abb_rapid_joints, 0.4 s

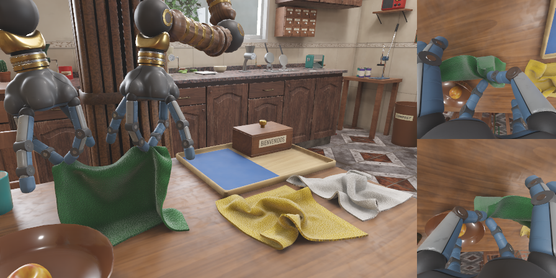R joints 77 57 -118 107 52 -68 -15, 541 -295 170, 10 15 -98, 53 83 18, 2, tips 0 -12 174, 115 0 177, 0 10 173, -116 0 177. L joints 19 25 -75 93 24 -88 1, 541 -121 171, 9 -15 -98, -53 83 -18, 6, tips 0 15 175, 115 0 177, -3 -11 174, -116 0 177. Torso joints 609. Base. Camera 1167 -307 389, -83 47 -30, 49 87 0
T_ROB_R: MoveAbsJ [77.0,56.7,-117.9,107.2,51.6,-67.5,-15.0], vmax, fine, tool0;
T_ROB_R: g_MoveTo 2.2;
T_ROB_R: Set_thumb [0.0,-12.2,174.4];
T_ROB_R: Set_index [115.3,0.0,177.1];
T_ROB_R: Set_middle [0.1,9.6,173.4];
T_ROB_R: Set_ring [-116.1,0.0,176.9];
T_ROB_L: MoveAbsJ [19.0,24.8,-75.0,92.8,23.9,-88.4,1.3], vmax, fine, tool0;
T_ROB_L: g_MoveTo 5.7;
T_ROB_L: Set_thumb [0.0,14.6,175.4];
T_ROB_L: Set_index [115.1,0.3,176.9];
T_ROB_L: Set_middle [-2.5,-10.7,174.0];
T_ROB_L: Set_ring [-116.3,0.3,177.0];
Set_torso [608.6];
Set_base [0.0,0.0,0.0];

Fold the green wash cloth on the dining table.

T_ROB_R: MoveAbsJ [79.6,55.6,-121.6,107.1,49.0,-65.6,-15.1], vmax, fine, tool0;
T_ROB_R: g_MoveTo 0.0;
T_ROB_R: Set_thumb [0.0,-8.5,172.8];
T_ROB_R: Set_index [116.3,0.0,177.1];
T_ROB_R: Set_middle [0.5,2.7,169.0];
T_ROB_R: Set_ring [-116.3,0.0,176.9];
T_ROB_L: MoveAbsJ [21.0,21.4,-77.2,92.7,20.9,-86.8,0.9], vmax, fine, tool0;
T_ROB_L: g_MoveTo 0.0;
T_ROB_L: Set_thumb [0.0,9.2,172.3];
T_ROB_L: Set_index [115.2,0.3,176.9];
T_ROB_L: Set_middle [-0.3,-2.7,169.1];
T_ROB_L: Set_ring [-115.1,0.4,176.8];
